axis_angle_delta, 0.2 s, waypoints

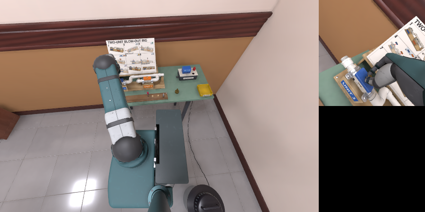R 313 -666 153, 0 0 -100, 33 -94 0, 0, tips 17 37 124, 18 58 126, 7 45 70. Base. Head -90 58. Camera -60 104 912, 0 -53 -85, -100 0 0

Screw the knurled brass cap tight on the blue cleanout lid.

position: -0.1 0.0 0.0; rotation: 0.88 -0.45 0.14 0.2; thumb: 0.2 0.6 -0.3; index: -0.1 -0.6 -0.2; middle: 0.0 0.0 -0.1
base: 0.0 0.0 0.0
